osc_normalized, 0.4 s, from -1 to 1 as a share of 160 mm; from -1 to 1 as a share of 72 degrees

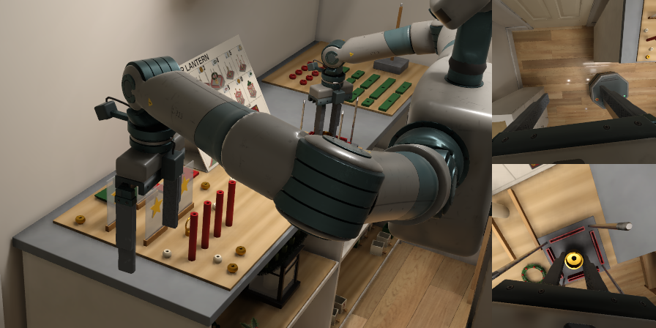R 462 -700 66, -1 1 -100, -58 -82 0, 42. L 426 476 392, 0 0 -100, 0 -100 0, 128. Base. Camera -44 1377 1068, 30 -83 -47, -92 -38 8

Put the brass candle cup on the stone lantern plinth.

[-0.003, 0.008, 0.000, 0.000, 0.000, 0.000, 0.41, 0.000, 0.000, 0.000, 0.000, 0.000, 0.000, -1.00, 0.000, 0.000, 0.000]
